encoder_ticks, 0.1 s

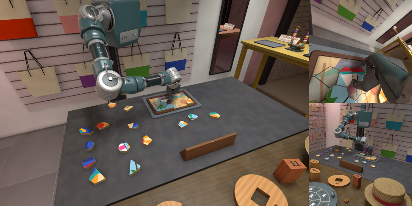R joints 50 26 -84 98 83 -60 -57, 347 86 22, -1 0 -100, -50 87 1, 30, tips 15 14 124, 15 75 125, 7 44 65, -10 41 58, -22 41 52. Torso joints 825. Base. Camera 806 -601 562, -53 62 -58, 77 64 -3
2615,2340,1094,3168,2995,1361,1402,30,15,14,124,15,75,125,7,44,65,-10,41,58,-22,41,52,825,0,0,2048

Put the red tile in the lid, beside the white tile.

2621,2343,1097,3180,2997,1355,1412,39,15,9,124,15,84,125,7,43,70,-10,40,62,-21,41,53,826,0,0,2048
